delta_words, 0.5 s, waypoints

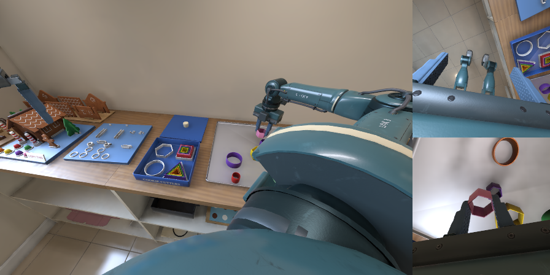R 268 401 525, 1 100 0, 67 0 -74, 38. L -385 157 211, 0 100 0, 70 0 72, 110. Base. Head -46 40. Camera 479, 0 64 77, 100 0 0

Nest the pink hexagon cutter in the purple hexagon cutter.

R right 15 down 9 near 22 tipaway 0 close 4 L right 0 B500500500
